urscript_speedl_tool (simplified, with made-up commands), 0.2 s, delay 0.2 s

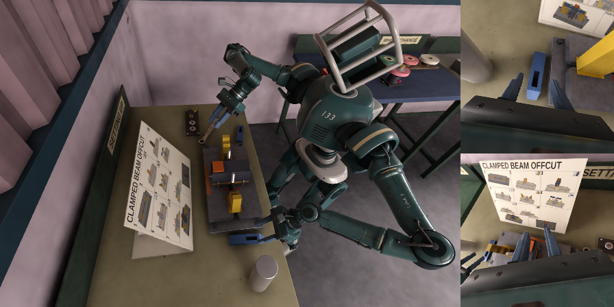R -29 585 672, -60 69 -39, -54 1 84, 29. L 152 827 347, -71 70 -6, -9 0 100, 54. Base. Camera 896, 4 75 66, 100 -5 0

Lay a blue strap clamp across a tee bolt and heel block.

right: speedl(in_tool([0.047, 0.167, -0.091, 0.22, -0.01, -0.20]), a=5)
right: rq_move(187)
left: speedl(in_tool([0.000, 0.000, 0.000, -0.01, 0.02, 0.01]), a=5)
left: rq_move(129)
set_base([0.000, 0.000, 0.00])
